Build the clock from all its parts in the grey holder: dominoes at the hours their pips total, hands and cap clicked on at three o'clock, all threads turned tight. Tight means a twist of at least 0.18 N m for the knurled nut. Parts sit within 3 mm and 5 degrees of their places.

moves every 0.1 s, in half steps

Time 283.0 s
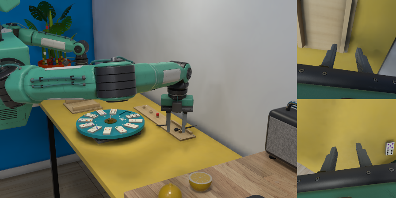C519 R529639561500600500600500493042e480568484 L415653734500600500454500589042e323583744

R592506436
R586522439
R581540442
R575558448e517522525
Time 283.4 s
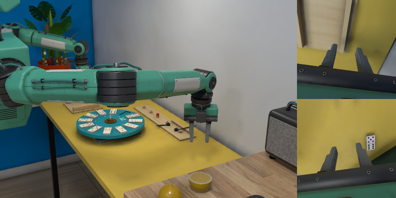C519 R548644548500600500600500493042e482572485 L415653734500600500454500589042e323583744

R568568452e523526533
R563572458e522532535
R557570461e521534536
R545556468
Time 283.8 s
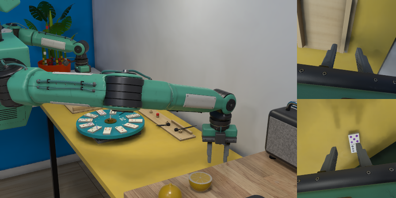C519 R562659538499600500600501493042e486578492 L415653734500600500454500589042e323584744

R531538477
R515518490
hold
hold
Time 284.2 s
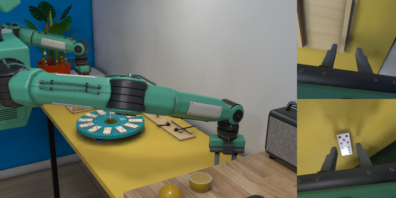C519 R566664535500600500600500493042e487582494 L415653734500600500454500589042e323584744

R497498500
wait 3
R497498500
hold
R497498500
hold
hold
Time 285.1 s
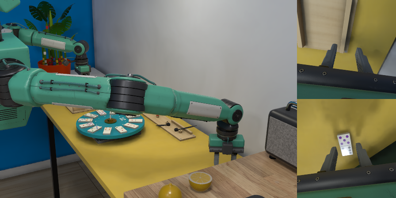C519 R566664535500600500600500493042e487581494 L415653734500600500454500589042e323584744

R482478510
R465454522
R448430534
R439420541
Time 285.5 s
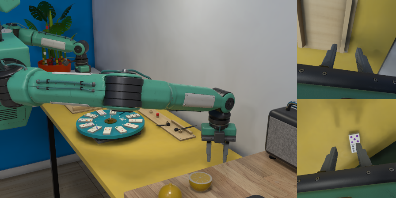C519 R558654541500600500600500493042e485577490 L415653734500600500454500589042e323584744

R433418544
R430422547
R423434551e488468489
R413450558
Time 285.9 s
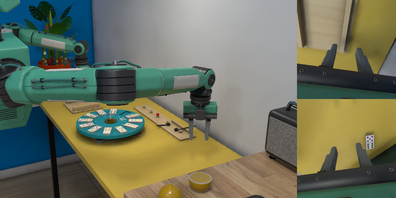C519 R543639551501600500600499493042e481570485 L415653734500600500454500589042e323583744

R406472563
R405490564
R405498564
R405500564e507486518
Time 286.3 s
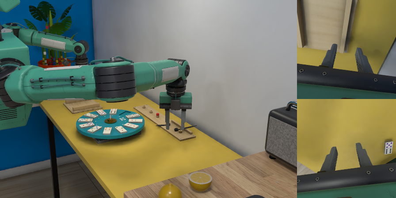C519 R524637565501600500600499493042e480568484 L415653734500600500454500589042e323583744

R404500563e510480527
R404500563
R408502561
R416508555
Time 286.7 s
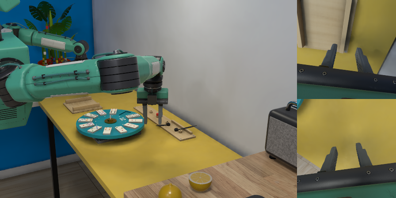C519 R504637579501600500600499493042e482564490 L415653734500600500454500589042e323583744

R436512544
R455514529
R476510513
hold
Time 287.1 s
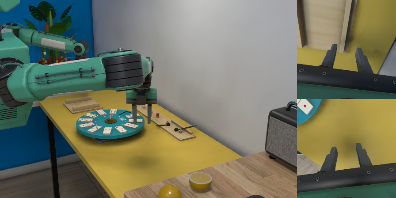C519 R496640585501600500600499493042e485564495 L415654734500600500454500589042e323583744

hold
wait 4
R500500497
hold
hold
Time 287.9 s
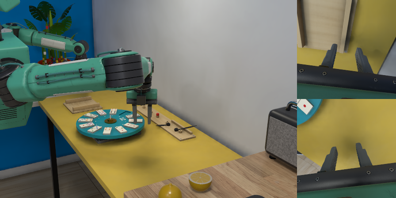C519 R497640584501600500600499493042e485564495 L415653734500600500454500589042e323583744

hold
R521494484
R545490468e491502480
R567492451e487504471
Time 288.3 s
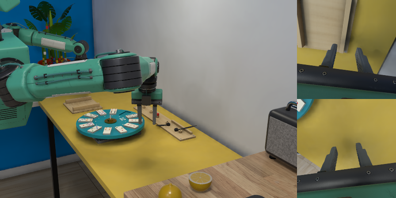C519 R503639580501600500600499493042e484565492 L415654734500600500454500589042e323583744

R582496440e487510468
R591498435e488514472
R591498435e491516478
R591498435e494510486
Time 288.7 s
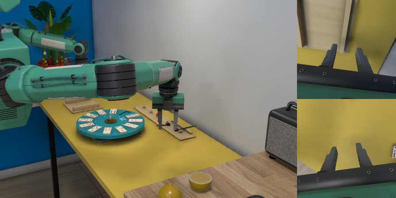C519 R522639566500600500600500493042e481567486 L415653734500600500454500589042e323583744

R591500435
R592500436
R591506437
R588520437
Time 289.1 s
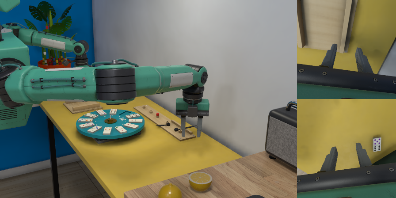C519 R542640553500600500600500493042e481570484 L415653734500600500454500589042e323583744

R582540440
R575558448
R568570455e522528532
R563572458e523530536
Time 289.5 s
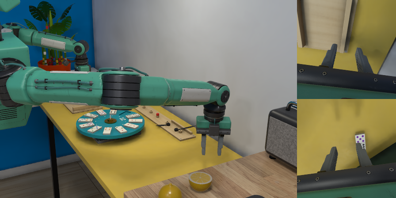C519 R557653541499600500600501493042e484575488 L415653734500600500454500589042e323583744

R557568461e522532538
R543556469
R531540480
R515518490
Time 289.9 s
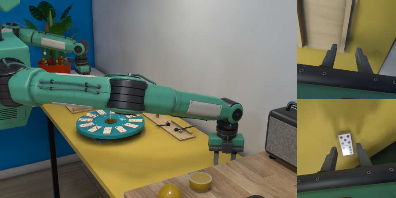C519 R566664535500600500600500493042e487581494 L415653734500600500454500589042e323583744

R504504496
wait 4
R497498500
hold
R497498500
hold
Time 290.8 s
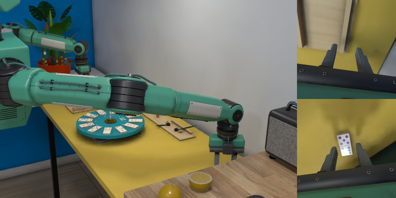C519 R566664535500600500600500493042e487582495 L415653734500600500454500589042e323583744

hold
R482476510
R464454523
R448432534
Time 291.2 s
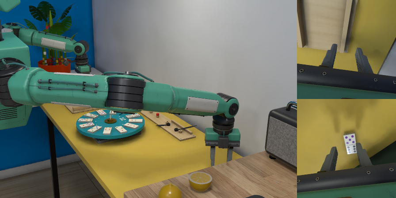C519 R562658539500600500600500493042e486579492 L415653734500600500454500589042e323583744

R437420539
R433416544
R430420547e486466483
R422434552e488470489
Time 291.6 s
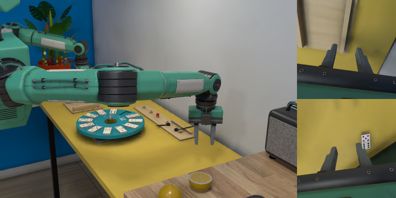C519 R548641548501600500600499493042e482572486 L415653734500600500454500589042e323583744

R413452558e490472493
R408474561
R404490563
R402498564
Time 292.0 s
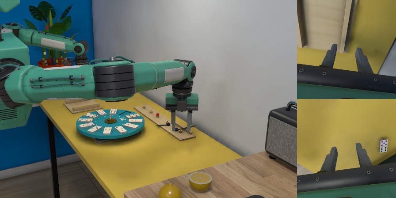C519 R528637562501600500600499493042e480568484 L415653734500600500454500589042e323583744

R402500564
R405500564e512488525
R405500564e513482532
R408502561e516484538
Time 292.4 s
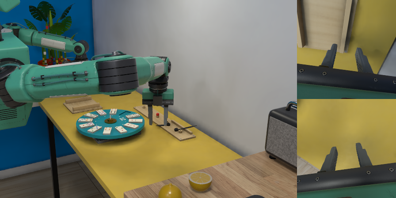C519 R509637576501600500600499493042e482565488 L415653734500600500454500589042e323583744

R416506555e518490539
R434512542e515492534
R455516529
R476510513
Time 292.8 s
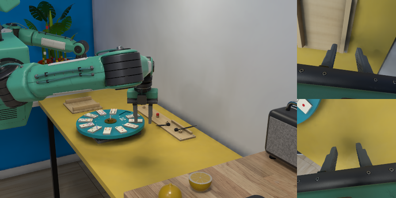C519 R497639584501600500600499493042e485563495 L415654734500600500454500589042e323583744

hold
hold
hold
hold
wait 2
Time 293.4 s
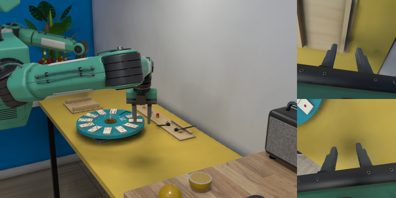C519 R496640584501600500600499493042e485563495 L415653734500600500454500589042e323583744

R500500497
hold
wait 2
R521494484
R545492468
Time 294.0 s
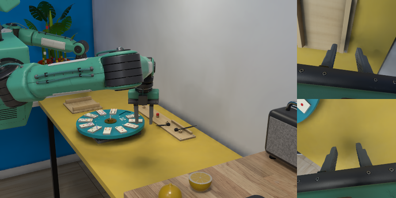C519 R499639582501600500600499493042e484564494 L415654734500600500454500589042e323583744

R567492451
R582496440
R591498435e488512472
R593498434e491508480
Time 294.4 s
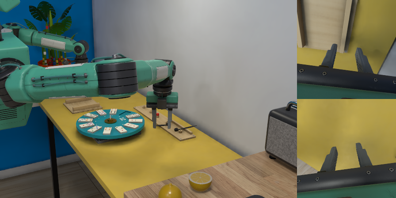C519 R517639570500600500600500493042e481567487 L415653734500600500454500589042e323583744

R593498434e494510486
R591500435e498512493
R591500435e501510499
R589504436e506510506
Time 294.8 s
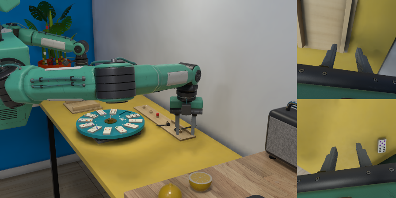C519 R537639556500600500600500493042e480569484 L415653734500600500454500589042e323583744

R586520439e510514513
R584540442e515520520
R577558446e519524526
R568570452
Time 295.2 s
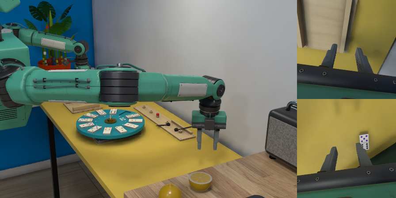C519 R554649544499600500600501493042e483573487 L415653734500600500454500589042e323584744

R563572458
R557570461
R543556469
R531538480
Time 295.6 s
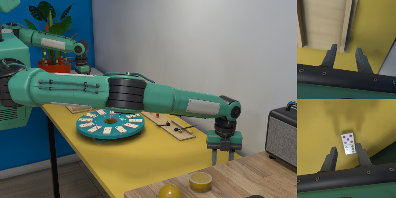C519 R565662536499600500600501493042e487580493 L415653734500600500454500589042e323584744

R515518490
hold
hold
hold
hold
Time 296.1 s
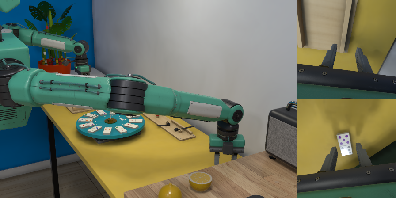C519 R566664535500600500600500493042e487582494 L415653734500600500454500589042e323584744

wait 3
R497498500
hold
hold
R482476510
R464454523
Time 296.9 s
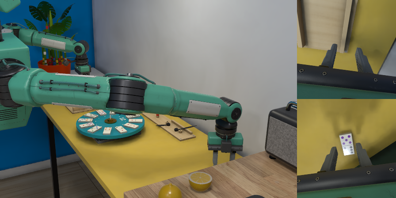C519 R564661537500600500600500493042e487581494 L415653734500600500454500589042e323584744

R448430534
R439420541
R433416544
R429422548e486464483
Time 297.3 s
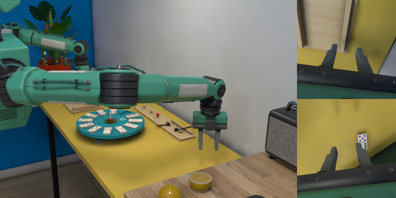C519 R551645546501600500600499493042e483574487 L415653734500600500454500589042e323584744

R422436552e488466489
R415452557
R408474561
R405488564
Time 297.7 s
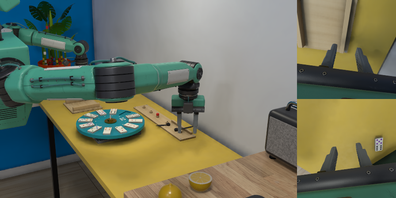C519 R533637558501600500600499493042e480568484 L415653734500600500454500589042e323583744

R404496563
R404498563e507488518
R402500564e510482527
R405500564e513482532
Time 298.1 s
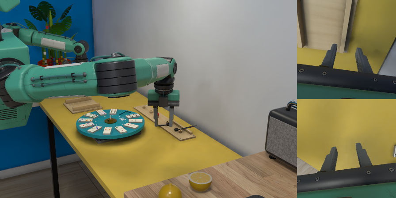C519 R513637572501600500600499493042e481566486 L415653734500600500454500589042e323583744

R409502563e516486538
R416506555e518490542
R434512542e515492534
R454516528
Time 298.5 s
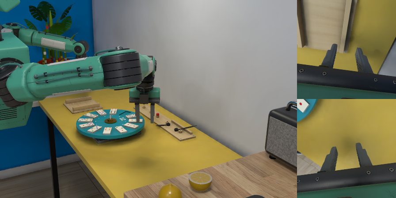C519 R498639583501600500600499493042e484563494 L415653734500600500454500589042e323583744

R476510513
hold
R499498499
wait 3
R500500497
hold
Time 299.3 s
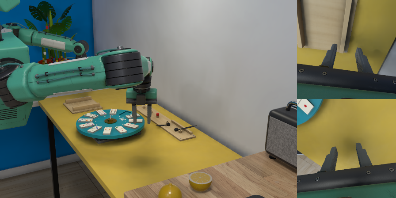C519 R496640584501600500600499493042e485563495 L415653734500600500454500589042e323583744

hold
R500498497
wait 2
R520494485
R545492468
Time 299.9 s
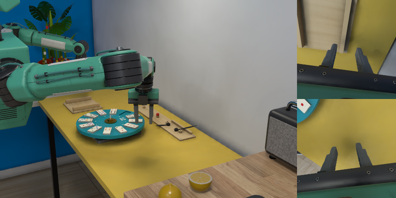C519 R499639582501600500600499493042e484563494 L415654734500600500454500589042e323583744

R567494451
R582496440
R591498435
R593498434e491508480
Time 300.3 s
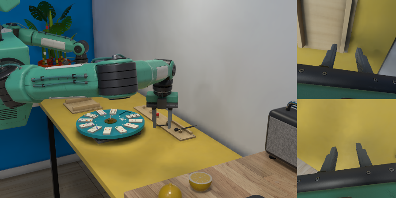C519 R517639570500600500600500493042e481567487 L415653734500600500454500589042e323583744

R592498436e493506485
R592498436e497510492
R591502435e501510499
R589506436e506510506
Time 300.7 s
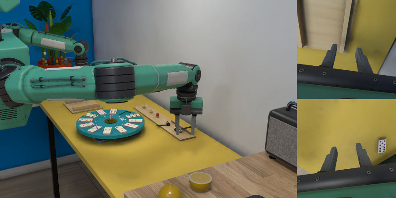C519 R537639556500600500600500493042e480569484 L415653734500600500454500589042e323583744

R586520439e510514513
R584538442e515520520
R577558446e520524528
R568570452
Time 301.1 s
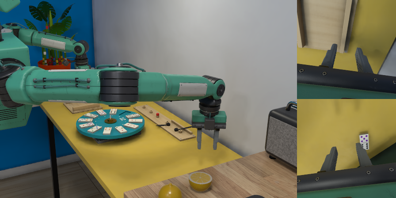C519 R554649544499600500600501493042e483572487 L415653734500600500454500589042e323584744

R563574458
R557570461
R543556469
R531538480
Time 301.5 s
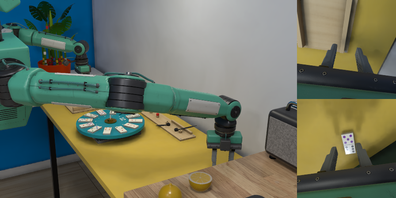C519 R565662536499600500600501493042e487580493 L415653734500600500454500589042e323583744

R515518490
hold
hold
hold
hold
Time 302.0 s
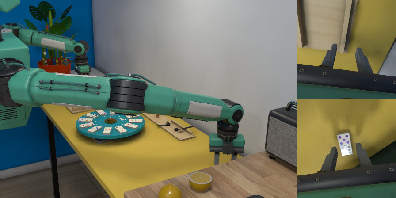C519 R566664535500600500600500493042e487581494 L415653734500600500454500589042e323583744

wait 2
R499498501
hold
R497498500500498500500
hold
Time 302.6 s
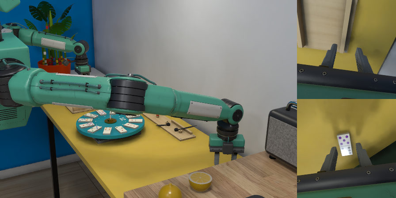C519 R566664535500600500600500494042e487581495 L415653734500600500454500589042e323583744

hold
R482478510
R464454523
R448432534
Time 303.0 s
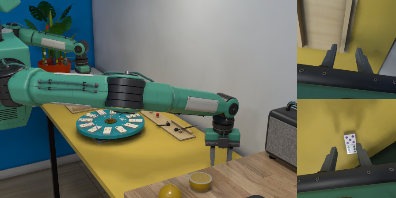C519 R562658539500600500600500494042e486579492 L415653734500600500454500589042e323583744

R439420541
R433416544e483460478
R430420547e484462482
R422436550e488468489
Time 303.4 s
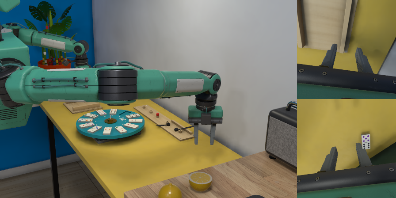C519 R548641548501600500600499494042e482571486 L415653734500600500454500589042e323583744

R415452557e491480492
R408474561e496486499
R405488564
R402498564
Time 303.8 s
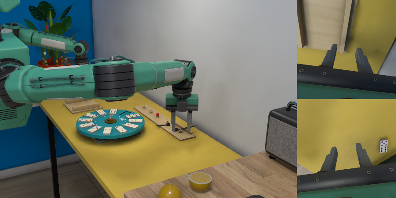C519 R531637560501600500600499494042e480567484 L415653734500600500454500589042e323584744

R402498564
R404498566
R405500564e513482532
R408504561
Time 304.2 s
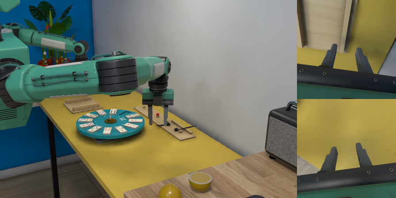C519 R509637576501600500600499494042e482565488 L415653734500600500454500589042e323584744

R416506555
R434512542
R457514528
R476510513
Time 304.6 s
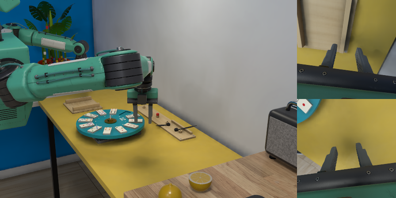C519 R497640584501600500600499494042e485563495 L415654734500600500454500589042e323584744

hold
hold
hold
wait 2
R500500497
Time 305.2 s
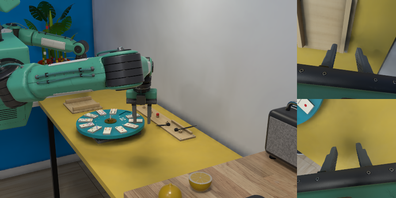C519 R496640584501600500600499494042e485564495 L415653734500600500454500589042e323584744

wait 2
R500498497
hold
R503498497
R520494485
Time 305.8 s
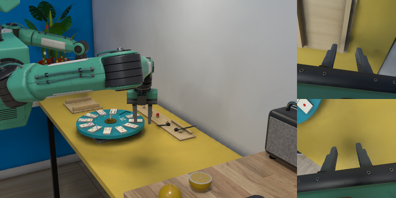C519 R497640584501600500600499494042e485564495 L415653734500600500454500589042e323584744

R542492468e491502480
R567494451e488506472
R584496439e487512468
R591498435e488512472
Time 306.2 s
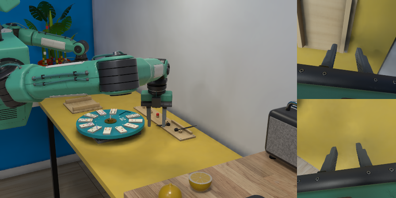C519 R510639575500600500600500494042e482565489 L415653734500600500454500589042e323583744

R591498435
R592496436
R592498436
R592502436
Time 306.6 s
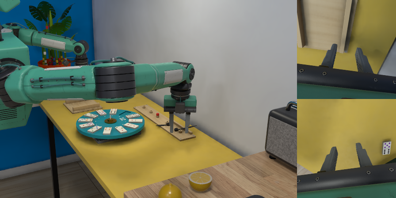C519 R532639559500600500600500494042e480568484 L415653734500600500454500589042e323583744

R589506436e506510506
R586520439e509512511
R584540442e513518518
R577560446e519524526
